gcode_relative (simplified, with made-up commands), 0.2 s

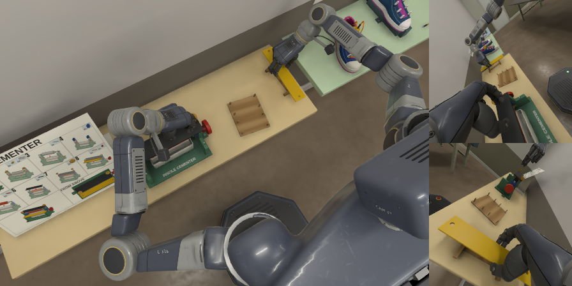R 549 -277 903, 0 1 -100, 0 100 1, 39, tips 15 18 124, 24 73 126, 6 73 126, -10 43 56, -22 42 51. L 457 190 1048, 0 0 -100, -8 100 0, 35, tips 15 -22 124, 23 -72 125, 6 -72 125, -10 -40 66, -22 -39 59. Base. Camera 142 280 1908, 26 -18 -95, -50 -86 2

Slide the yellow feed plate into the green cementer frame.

T1 G91 G1 X-0.7 Y1.1 Z0.6 A-0.2 B0.2 C0.0 S24.4
T2 G91 G1 X-0.8 Y1.4 Z0.1 A0.0 B0.0 C0.0 S35.8
M100 (base) -18.7 28.7 -0.1
